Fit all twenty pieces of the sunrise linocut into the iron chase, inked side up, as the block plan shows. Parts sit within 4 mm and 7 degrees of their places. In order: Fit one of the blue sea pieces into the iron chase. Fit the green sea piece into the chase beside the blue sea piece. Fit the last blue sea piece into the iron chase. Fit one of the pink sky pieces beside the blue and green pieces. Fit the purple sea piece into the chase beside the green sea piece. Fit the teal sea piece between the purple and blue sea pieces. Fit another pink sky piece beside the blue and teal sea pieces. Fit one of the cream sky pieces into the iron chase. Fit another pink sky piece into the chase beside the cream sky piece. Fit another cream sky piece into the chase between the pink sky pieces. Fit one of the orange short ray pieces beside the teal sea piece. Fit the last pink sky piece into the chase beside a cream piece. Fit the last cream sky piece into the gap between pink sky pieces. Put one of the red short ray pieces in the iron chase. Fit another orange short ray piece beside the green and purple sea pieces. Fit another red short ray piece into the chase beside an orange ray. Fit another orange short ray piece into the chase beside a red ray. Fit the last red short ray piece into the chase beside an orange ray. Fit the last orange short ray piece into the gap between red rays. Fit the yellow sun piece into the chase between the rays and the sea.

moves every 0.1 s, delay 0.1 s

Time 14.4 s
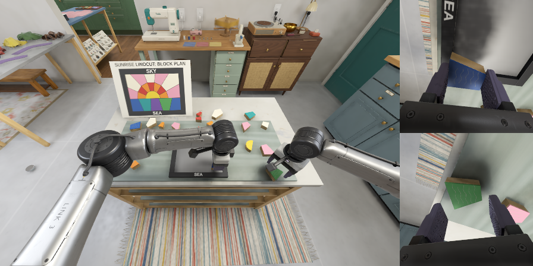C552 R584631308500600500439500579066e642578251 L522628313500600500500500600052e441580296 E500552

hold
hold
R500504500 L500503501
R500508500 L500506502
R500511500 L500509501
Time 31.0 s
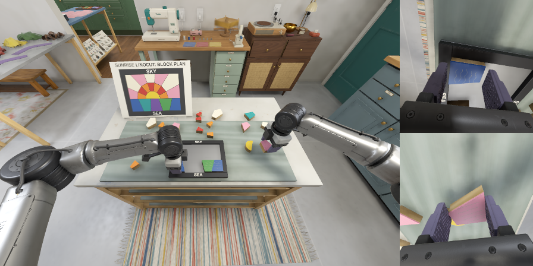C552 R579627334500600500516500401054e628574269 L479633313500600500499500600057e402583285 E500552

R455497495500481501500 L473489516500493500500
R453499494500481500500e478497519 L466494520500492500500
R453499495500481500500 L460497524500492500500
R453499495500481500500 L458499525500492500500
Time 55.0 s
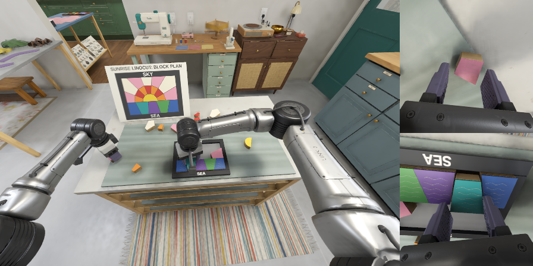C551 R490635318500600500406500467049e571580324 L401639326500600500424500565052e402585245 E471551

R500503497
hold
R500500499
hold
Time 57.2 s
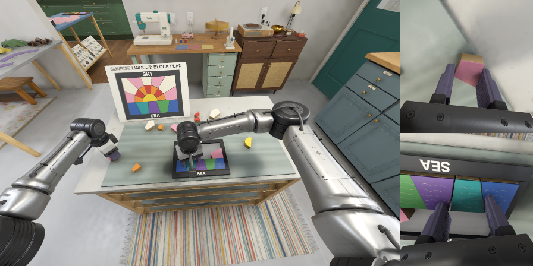C551 R490636317500600500406500467055e570580324 L402637326500600500424500565036e402584245 E471551

L500490500
L500494500
hold
hold
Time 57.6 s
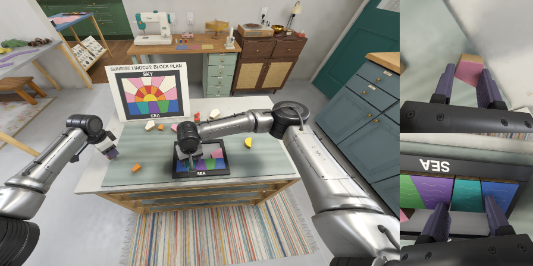C551 R490636317500600500406500467055e571580324 L401633326500600500424500565036e402582245 E471551

hold
R500496500 L507492500500497500500
R501491501 L514484500500494500500
R506487504500502500500 L523483500500492500500e499489499
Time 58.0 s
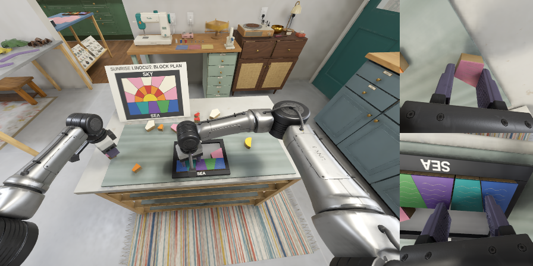C551 R490635317500600500406500467055e571580324 L403631326500600500422500563036e401582245 E471551

R513485508500505500490 L532488500500490500500
R522487514500507500500 L542493500500489500500
R530490519500508500500 L548496500500489500500
R537494523500508500500 L550499500500489500500
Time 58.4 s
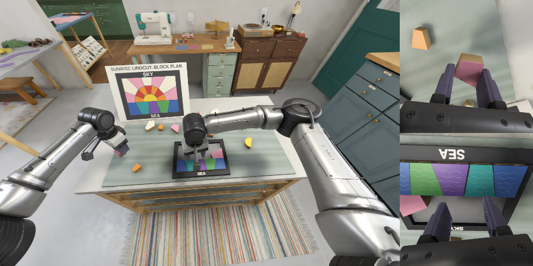C551 R497630321500600500403500474047e577577323 L418626326500600500414500551036e402579245 E471551

R542497527500509500500 L550500500500488500500
R544500528500509500500e540497490 L549500500500489499500e514501510
R545500529500509500500e538496488 L549500499500489499500e515498511
R544500529500508500500e537496487 L549500500500489500500
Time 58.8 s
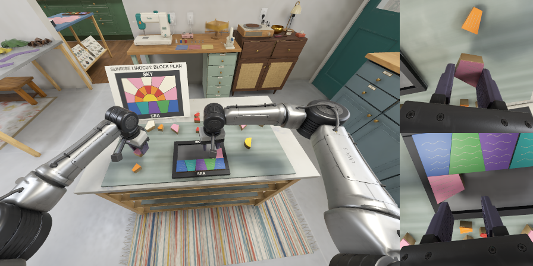C551 R515629332500600500401500487045e593576320 L439626326500600500407500536036e407580249 E471551

R544501528500509500500 L550501500500489500500
R545500528500509500500 L550502500500489500500
R545500529500509500500 L549504500500489500500
R544500528500508499500 L544505500500489500500
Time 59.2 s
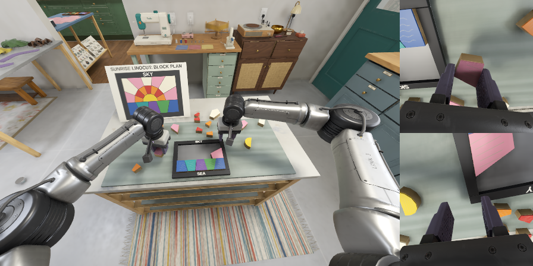C551 R534628344499600500400499500045e608575314 L460626326499600500402499519036e416580255 E471551

R544500528501508499500 L538505500500489499500
R544500529501509500500 L530505500500489499500
R544500529500509500500 L523505500500489500500
R544500528500509500500e514496491 L516505500500491500500
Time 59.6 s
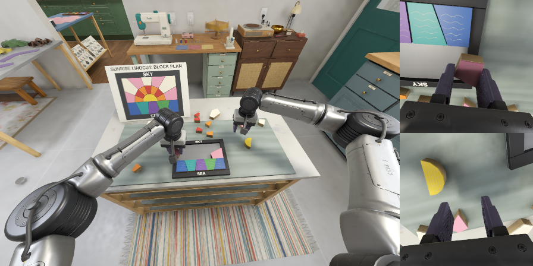C551 R553629356500600500401500512045e617576308 L476629325500600500400500503036e426582260 E471551

R544500528500509500500 L509504500500493500500
R544502529501509500500 L504503500
R543504528500508500500 L501501500
R540504525500508499500
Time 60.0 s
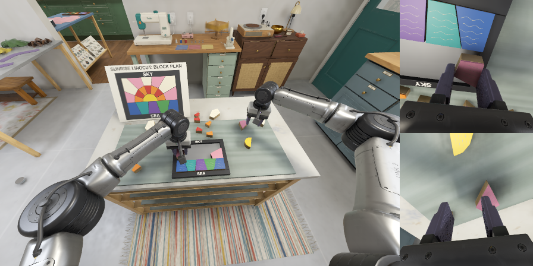C551 R572629368499600500403499525045e622575305 L479630325500600500400500495036e429584261 E471551

R535504522500509499500
R528504518501509500500
R521504514501508500500
R514505509500507499500
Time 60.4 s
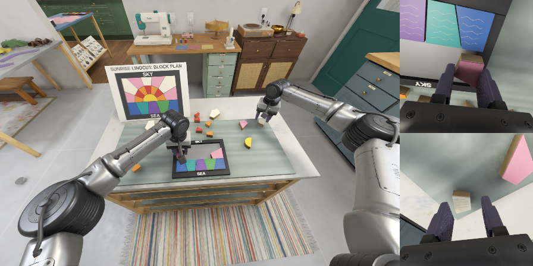C551 R586631377499600500407499537045e622576304 L479630325500600500400500495036e429584261 E471551

R508504505500505500500
R503502502500503500500
R501501501
hold
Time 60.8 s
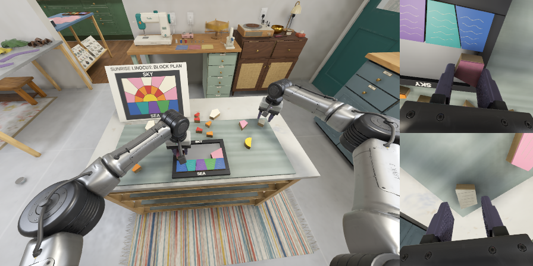C551 R589632379500600500410500543045e622577305 L479630325500600500400500495036e429584261 E471551

hold
R499503500 L500503500500499500500e500499500
R498507500 L500506500
R499511500 L500508500500499500500
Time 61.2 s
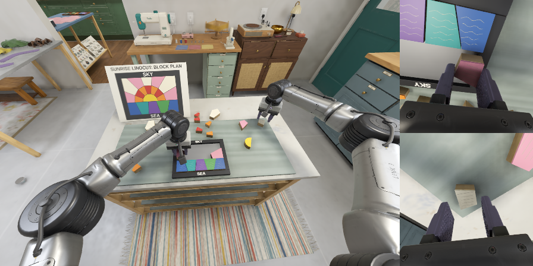C551 R589633379500600500410500543045e622577305 L479631325500600500400500494036e429584261 E471551

R499513500 L500510500
R500512499501499500500 L500511500
R500510500 L500512500
R500507500500500500500 L500510499
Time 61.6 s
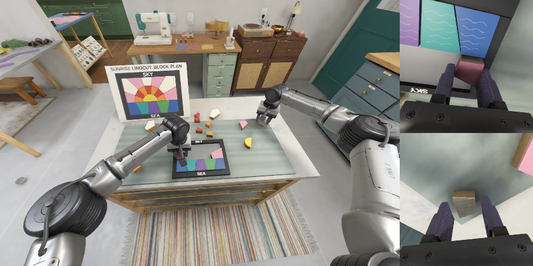C551 R589638379500600501410500543045e621579305 L479635325500600500400500493036e429586261 E471551

R499504500500500500480 L499507498
R499501500500500500500 L498504498
R500500500 L498503499
hold
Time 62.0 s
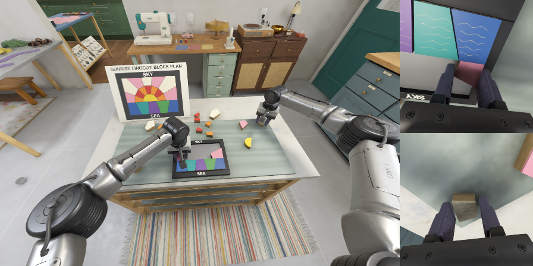C551 R588640379500600500410500543036e621579305 L479638325500600500400500493036e429588260 E471551

hold
hold
R500500500500500500493
R500500500500500500504
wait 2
R500496500 L499501499500500500514
R500492500 L499501499500500500506
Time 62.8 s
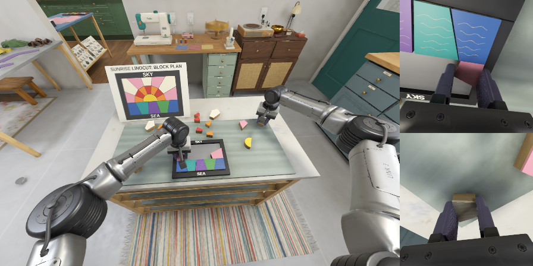C551 R589640379500600500410500543031e621579305 L479638325500600500400500493036e429588260 E471551

R500488499
R500486499
R500488499
R500492500
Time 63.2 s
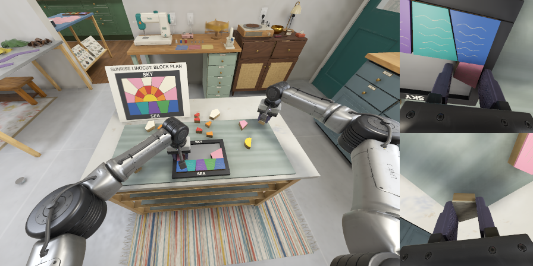C551 R588634379500600500410500543031e622578305 L479638324500600500400500493042e428588260 E471551

hold
hold
hold
R494492497500495500500e501493500 L500494500
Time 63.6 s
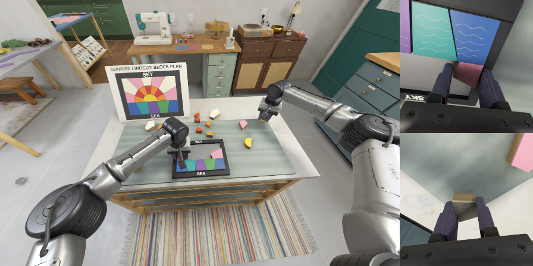C551 R589633379500600500410500543031e622577305 L479638324500600500400500493042e428588260 E471551

R487484494500490500500 L499488500
R478483491500485500500 L494482497
R470488487500482500500 L488480492500499500500e484486495
R462493483500481500500 L479481485
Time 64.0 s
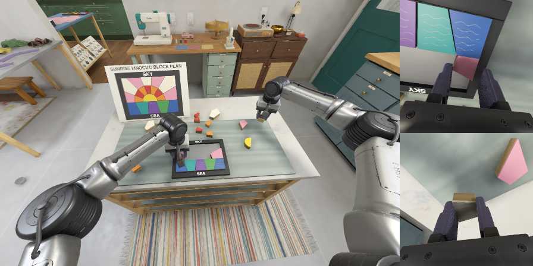C551 R582627376500600501404500527031e622575305 L477632324500600500400500493042e427586260 E471551

R457496480499481500500 L470485480500498500500
R454498479499481500500 L463490476
R454499479500481500500 L458494473499499500500
R454500479500481500500 L456498471499498500500
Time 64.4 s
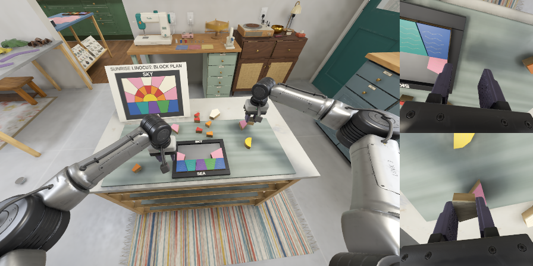C551 R563625368500600500400500499031e619574307 L464626315500600500400500491042e413582253 E471551

R455501479499481500500e483498512 L456500470e460499467
R455501480499481500500e480497512 L455502470500499500500e461498464
R455500480500481500500e479497512 L456503471500499500500
R454500480500481500500 L460504473499498500500
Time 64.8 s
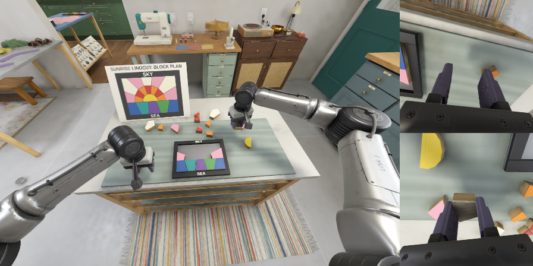C551 R544626359500600500404500471031e612574312 L444627302500600501401500489042e396582240 E471551

R455500479500480500500 L465503477
R455500479500480500500 L472503482500499500500
R455500480500481501500 L479503486500498500500
R454501480499481501500 L487503491
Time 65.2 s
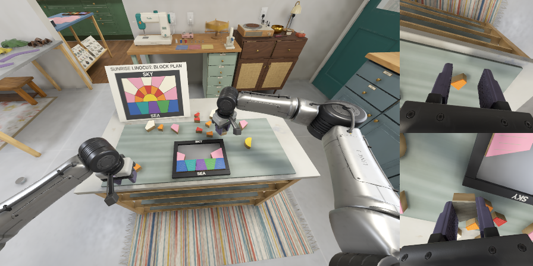C551 R525626350500600500417501445031e601574317 L431628293500600500401500487042e385583227 E471551

R455503480500481500500e467501510 L492503495
R460505482500481500500e466500509 L496502498
R465506484500481500500e470499507
R472505487500481500500e476502505 Le500502500
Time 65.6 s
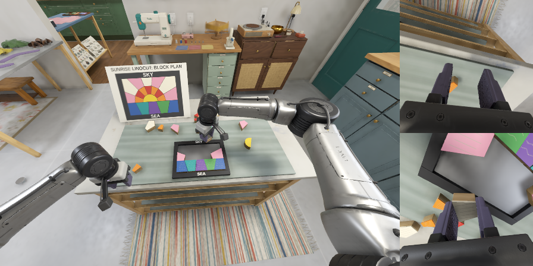C551 R506628342500600500436500423031e587575321 L427630291500600500401500486042e383583223 E471551

R479504490500481500500
R486504494500481500500
R492505496500481500500
R496503498500480501500
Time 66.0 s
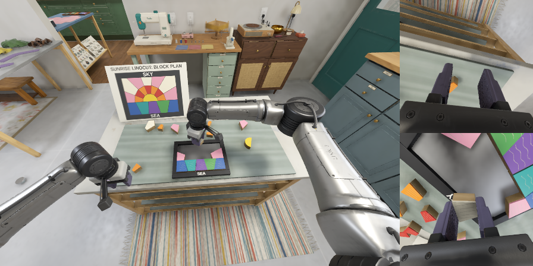C551 R498629339500600500460500408031e578576323 L427629291500600500401500486042e383583223 E471551

R499501500500478500500
R500500500500477500500
R500500500500478500500
R500500500500483500500
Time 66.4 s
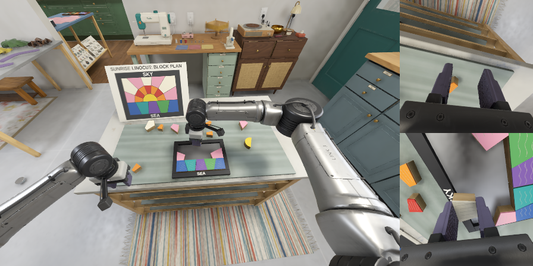C551 R497630338500600500492500400031e577577323 L427629291500600500401500486042e383583223 E471551

R500499500500489500500
R500499500500495500500
Re501495500
hold
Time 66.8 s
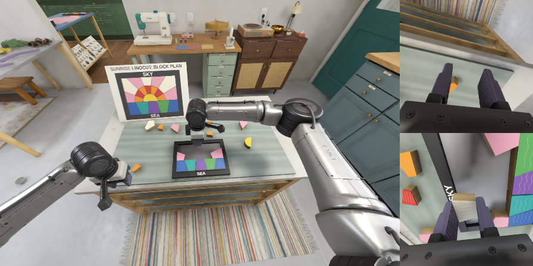C551 R497630338500600500506500400031e577577323 L427629291500600500401500486042e383583223 E471551

R500500500500500500500
R500501500
R500504500
R500507501
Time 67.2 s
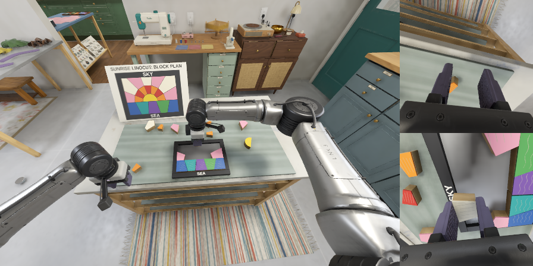C551 R497630338500600500506500400031e577576323 L427629291500600500401500486042e383583223 E471551

R500509500
R500509500
R500511500
R500512501
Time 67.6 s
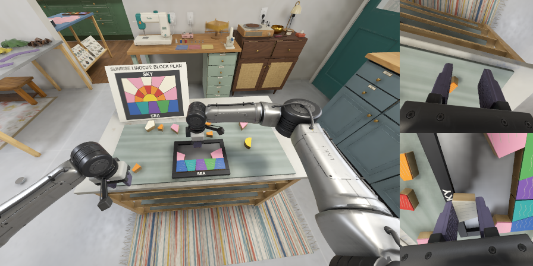C551 R497634339500600500506500400031e577577323 L427629291500600500401500486042e383583223 E471551

R500510501
R500507501
R500505501
R500503502
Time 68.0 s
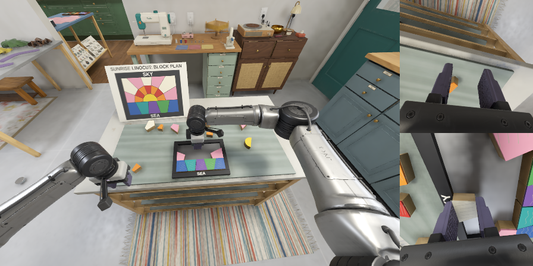C551 R497638339500600500506500400031e577580323 L427629291500600500401500486042e383583223 E471551

hold
hold
hold
R500500501500500500515
R500500501500500500505
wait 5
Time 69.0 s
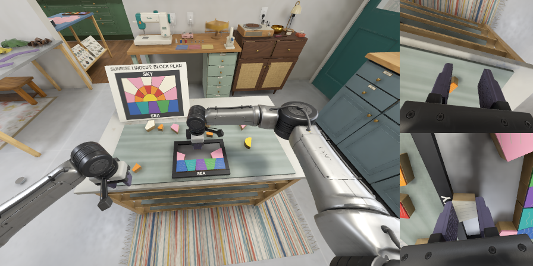C551 R497638339500600499506499400031e576580323 L427629291500600500401500486042e383583223 E471551

hold
hold
hold
R500494500
R501488501500499500500
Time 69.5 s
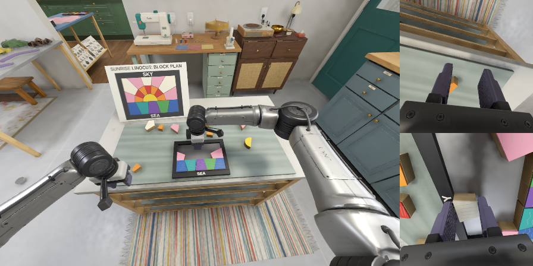C551 R497638339500600500506500400036e576580323 L427629291500600500401500486042e383583223 E471551

R505484503500495500500
R511483506500490500522
R520486511500485500500
R527489515500482500500
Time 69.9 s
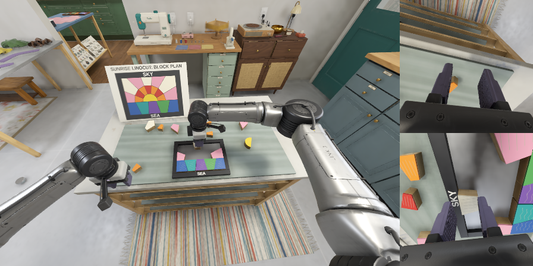C551 R500632341500600500513500401036e579577323 L427629291500600500401500486042e383583223 E471551

R535494519500481500500
R539497521500481500500e530496493
R542499523500481500500e530496492
R542499523501481500500e529497491
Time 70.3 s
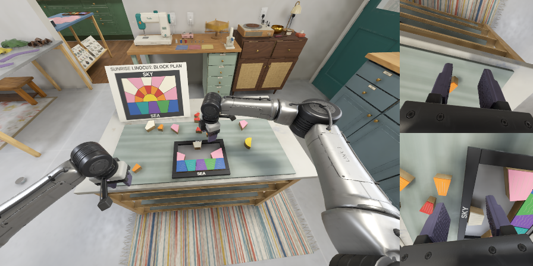C551 R513629348500600499540499408058e590576320 L427629291500600500401500486042e383583223 E471551

R542501523501481500500e527498491
R542500523500481500500
R541500523500481500500
R541500523500481499500
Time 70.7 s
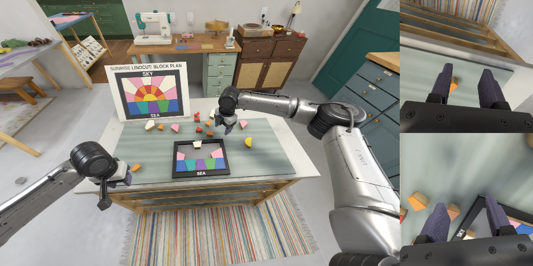C551 R531628358500600500564500423058e602574316 L427629291500600500401500486042e383583223 E471551

R541502522500480499500
R541503522500480500500
R538504521501481500500
R533504518501481500500e511498494
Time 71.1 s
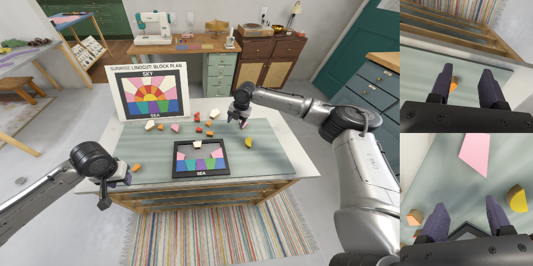C551 R549629367500600499583500444058e609575313 L427628291500600500401500486042e383583223 E471551

R526504514500481500500
R520504511500481500500
R513504507500481500500
R508504504501480500500
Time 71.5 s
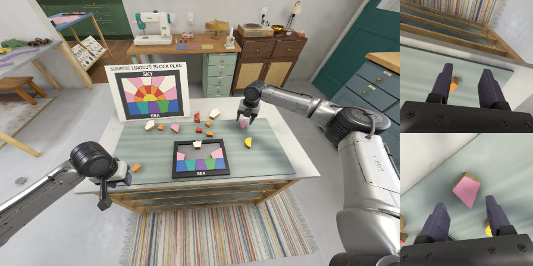C551 R561631374500600499595500470058e612575311 L427629291500600500401500486042e383583223 E471551

R504502502501478500500
R501501501500477500500
R499500500500481500500 L500500500
R499500500500487500500
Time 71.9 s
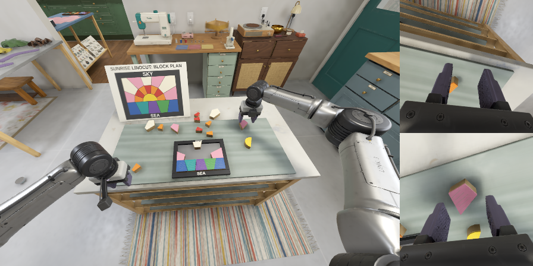C551 R563632375500600500600500501058e613576311 L427629291500600500401500486042e383583223 E471551

hold
hold
R500500500500500500500
hold
hold
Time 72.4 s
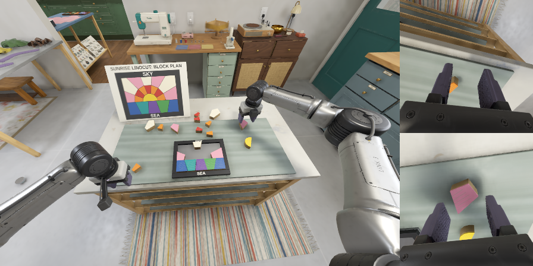C551 R563632375500600500599500513058e613576311 L427629291500600500401500486042e383583223 E471551

R500504500
R499508500
R499511500
R500512500
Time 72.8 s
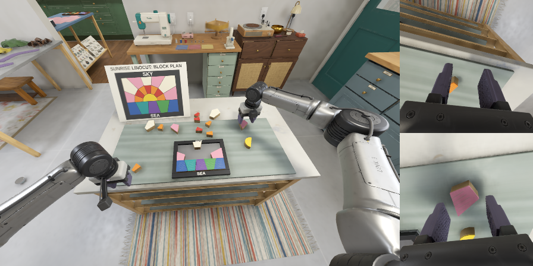C551 R563634375500600500599500513058e613577311 L427629291500600500401500486042e383583223 E471551

R500511500
R500510500
R500507500
R500504500
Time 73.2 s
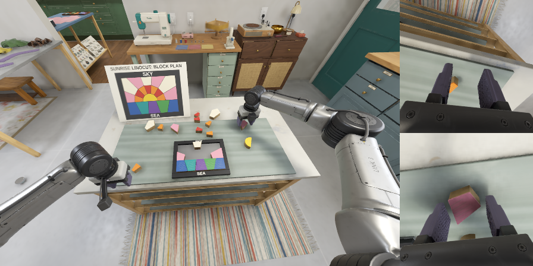C551 R563639375500600500599500513058e612579311 L427629291500600500401500486042e383583223 E471551

hold
hold
R500500500500500499480
hold
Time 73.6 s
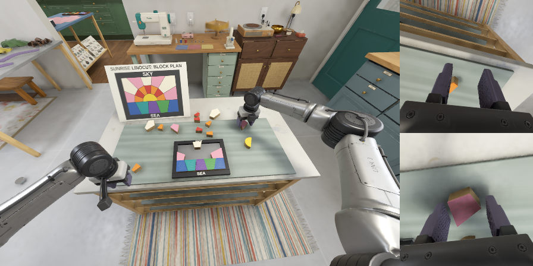C551 R563639375500600500599500513058e612579311 L427629291500600500401500486042e383583223 E471551

hold
hold
hold
hold
